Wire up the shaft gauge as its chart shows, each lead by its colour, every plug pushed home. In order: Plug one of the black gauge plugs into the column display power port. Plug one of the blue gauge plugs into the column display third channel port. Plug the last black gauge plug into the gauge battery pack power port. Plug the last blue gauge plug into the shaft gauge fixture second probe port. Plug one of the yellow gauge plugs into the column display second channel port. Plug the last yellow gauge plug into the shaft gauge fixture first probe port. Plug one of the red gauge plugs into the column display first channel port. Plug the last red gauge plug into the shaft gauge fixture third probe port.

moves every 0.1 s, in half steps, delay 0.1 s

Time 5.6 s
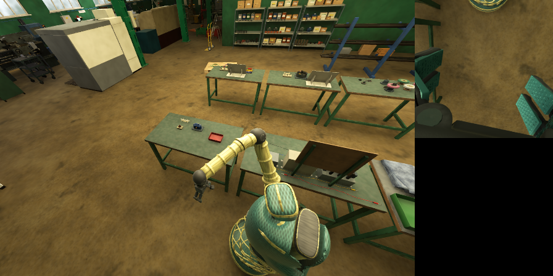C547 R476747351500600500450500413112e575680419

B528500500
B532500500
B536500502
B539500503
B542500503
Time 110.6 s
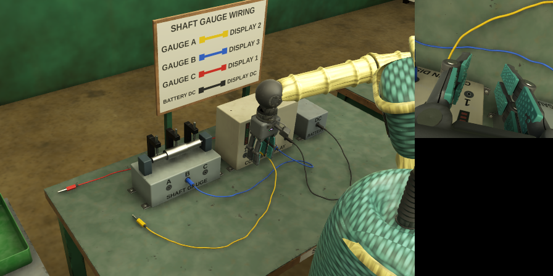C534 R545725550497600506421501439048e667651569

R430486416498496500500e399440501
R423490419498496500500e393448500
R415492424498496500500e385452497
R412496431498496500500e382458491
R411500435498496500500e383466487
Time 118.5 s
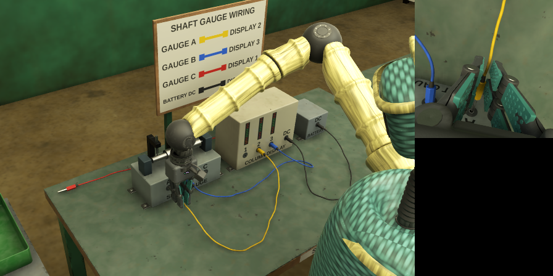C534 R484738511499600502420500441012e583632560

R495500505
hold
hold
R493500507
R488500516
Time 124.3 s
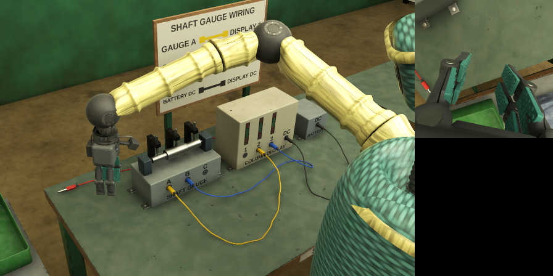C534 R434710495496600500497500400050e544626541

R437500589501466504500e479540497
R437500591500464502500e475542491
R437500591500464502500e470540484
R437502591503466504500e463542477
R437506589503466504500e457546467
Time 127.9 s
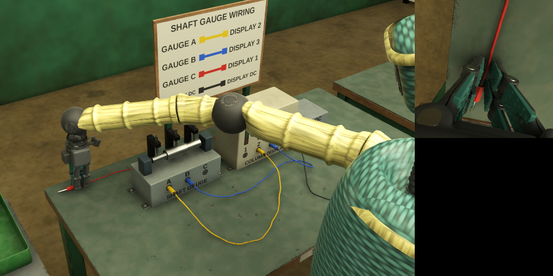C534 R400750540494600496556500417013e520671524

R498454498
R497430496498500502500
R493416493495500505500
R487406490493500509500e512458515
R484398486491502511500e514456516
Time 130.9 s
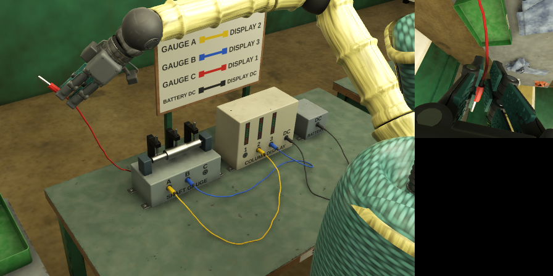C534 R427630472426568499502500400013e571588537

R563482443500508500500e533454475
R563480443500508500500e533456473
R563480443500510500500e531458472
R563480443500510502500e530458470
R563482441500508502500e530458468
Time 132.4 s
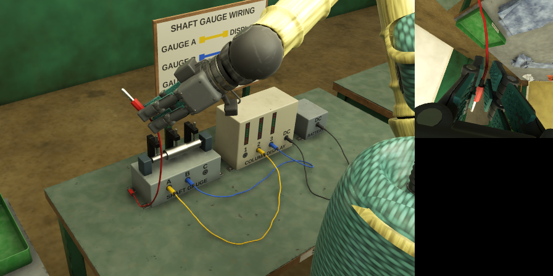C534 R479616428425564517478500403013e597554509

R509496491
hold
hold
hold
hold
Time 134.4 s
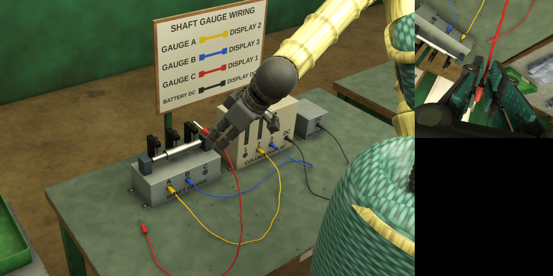C534 R511661477454585525451500413013e618574541

R546566571494512487500e541550547
R544564571492512489500e545552547
R546564571492512489500e546556544
R546566571492512489500e548560542
R544566573492512489500e549562538
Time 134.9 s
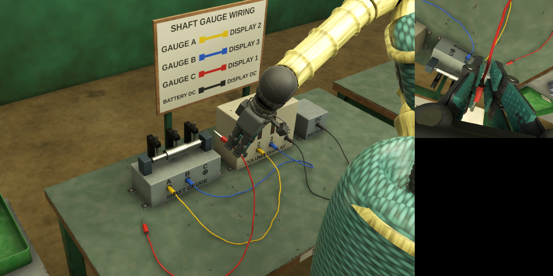C534 R524680497467592523441499419013e630589555

R546566573492512489500e553562533
R546566571492514489500e555564531
R546564571492512489500e554568527
R544564571492512489500e556566525
R544564571492512489500e557566521
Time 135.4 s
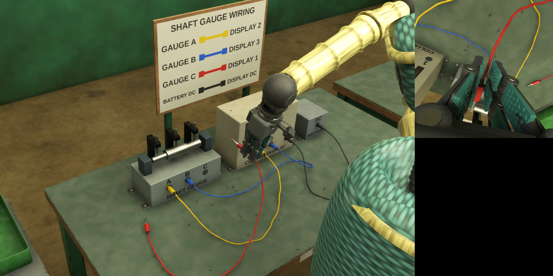C534 R536698517479596518432499427013e646608565

R544564571492512489500
R546566571491512491500
R544564573491512491500
R544562571491512491500e553562505
R539560567493512491500e543556504
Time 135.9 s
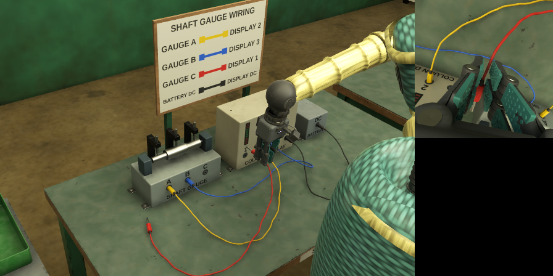C534 R549717538490599510424499435013e663626569

R530554559495510493500e531542502
R520548548495508495500
R507542537
R496538529500502498500
R488530520
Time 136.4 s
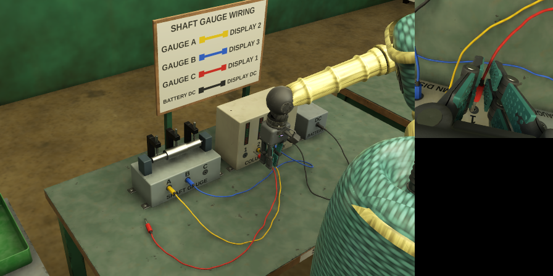C534 R554731552496600506420500440013e670637570

R490522513
R495510507
R496502501
hold
hold
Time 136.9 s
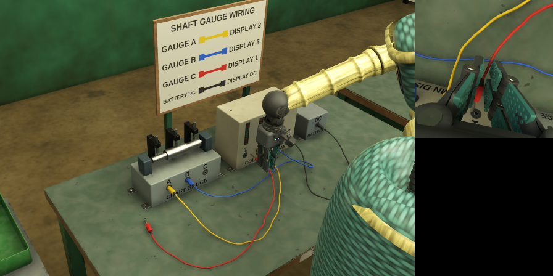C534 R553735554496600506420500441013e666637571

hold
hold
R500498498
hold
R500498498
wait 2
R490506499
R480512501
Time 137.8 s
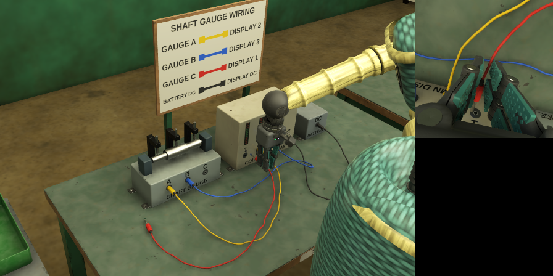C534 R552735554496600506420500441013e666637571

R480512505
R487506508
R491502509
R489500510e492504503
R486498514
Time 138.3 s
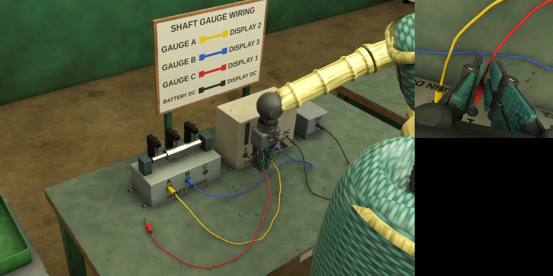C534 R548738556496600506420500441013e661635572

R486498518
R486500518
R487500520
R488500516
R486500518
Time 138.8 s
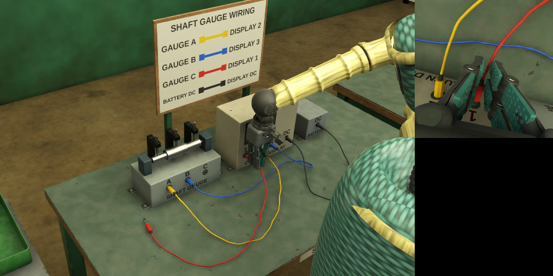C534 R545737560496600505420500440013e658634573

R486500518
R488500516
hold
hold
R498500502
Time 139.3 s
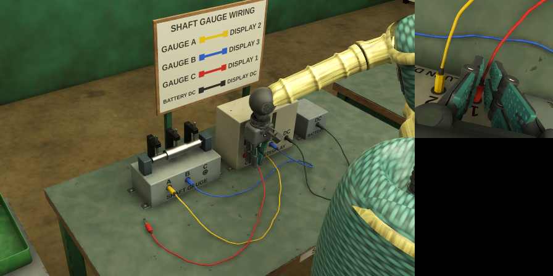C534 R544737562497600505420500441013e656634573

R502500498
hold
R501500496
R502498498
hold
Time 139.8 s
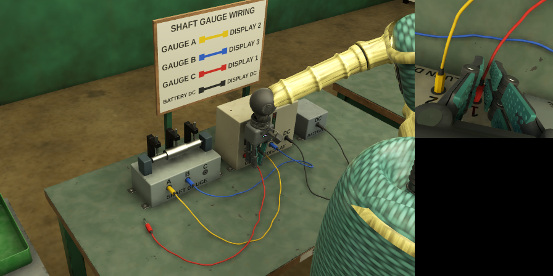C534 R544738562496600506420500441013e656634573

R502498498500500500519
hold
hold
R500500498
R499496496
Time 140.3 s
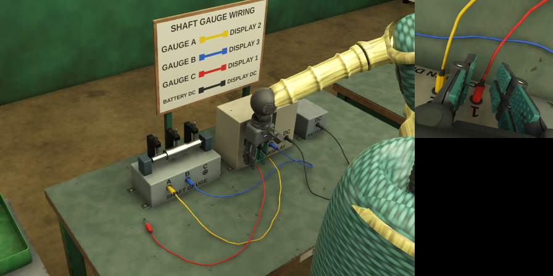C534 R544737561496600506420500440032e657634573

R501478494
R500458486500502500516e516494496
R489454465e496484497
R472460443500502500500e464470499
R458468425500504498500e440460502
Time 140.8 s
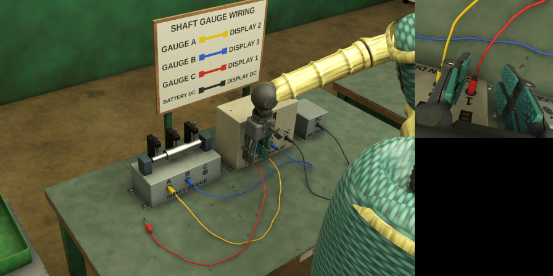C534 R543729556495600506419500441048e658632572

R450474414500504498500e424456502
R444478411498504498500e411456500
R438480415498506500500e402456495
R431486420498506500500e396460492
R425490423498504500500e390466488
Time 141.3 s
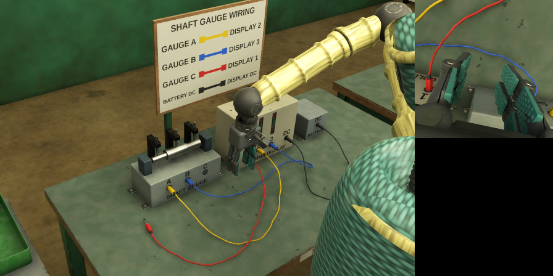C534 R528723533497600506416501445048e635619571

R418494428498504500500e385472483
R412496433498504500500e382478479
R411500437496504501500e386486477
R408502442498504500500e390490474
R410504443498504500500e393496470
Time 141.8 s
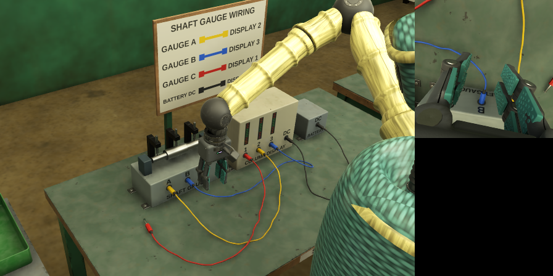C534 R505722514498600504414501449048e603612566

R410504441498504502500e399500467
R408508442498506502500e399506465
R408514446e400510461
R413522449498504500500e406516462
R419526452498506500500e414522463
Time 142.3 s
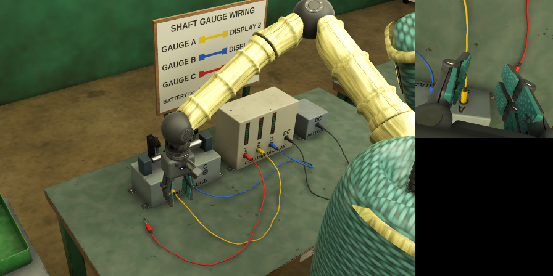C534 R480725497499600504412501452048e574612555

R432526459e429524469
R445524467500502502500e444522473
R461518479
R474512487498502502500
R487504494
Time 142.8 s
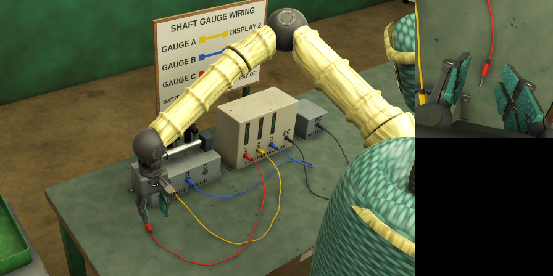C534 R465731488500600503411501455048e555618546

R496500499500500502500
hold
R500500500
hold
hold
R500500502
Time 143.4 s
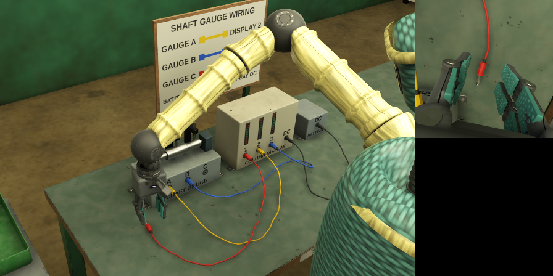C534 R464731487499600503410500456048e554618546

R501500504
R500500502
hold
hold
R500518498500500500482
R499540496e486522500
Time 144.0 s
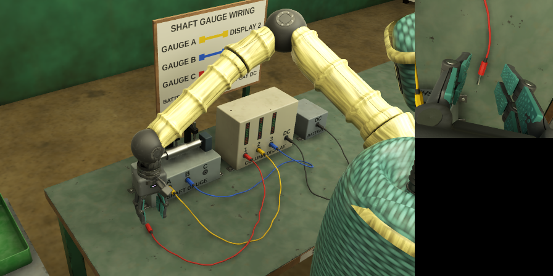C534 R464731488499600503410500456048e554618546

R499554494e480532501
R499558496e480532499
R500550498e481526496
R502540498e488522500
R500526498
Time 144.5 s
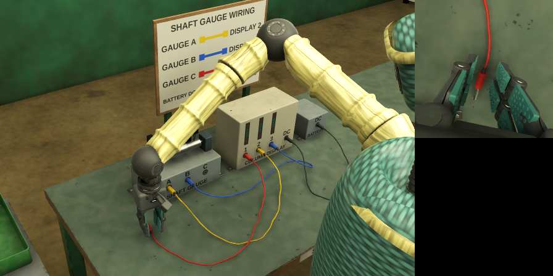C534 R464745487499600503410500456030e549625545

R500518498
R500512500
R500510500
R500506500500502500500
hold
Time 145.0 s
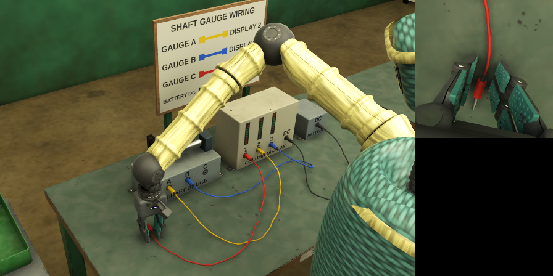C534 R464750487499600503410500456030e548628545

hold
R500506500500500500490
R500506500500500500490
R500506500502500500490
R500506500502500500490
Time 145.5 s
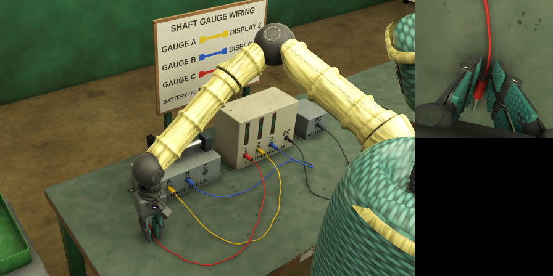C534 R464750487499600502410500456020e548628545

R500506500500500500490
R500504500500500500493
R500504500500500500493
R500504500500500500494
R502492500
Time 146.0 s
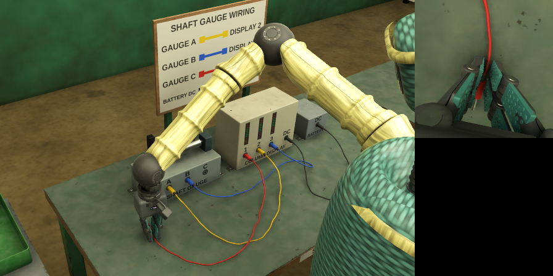C534 R464750487499600503410500456013e547628545

R502470500e513486504
R511446505e525472509
R530434510500498500500e542458515
R548432516500496500500e560456524
R565432522500494498500e575456530
